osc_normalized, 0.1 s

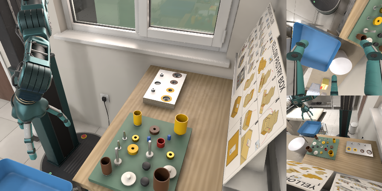R 418 -427 280, 0 0 -100, 100 0 0, 148, tips 0 -84 153, 73 42 153, -73 42 153. Base. Camera 926 -721 810, -35 71 -61, 90 44 -1

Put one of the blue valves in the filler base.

[0.007, 0.000, -0.003, 0.000, 0.000, 0.000, -1.00, 0.000, 0.000, 0.000, 0.000, 0.000, 0.000, 0.000, 0.000, 0.000, 0.130, 0.000, -0.001]
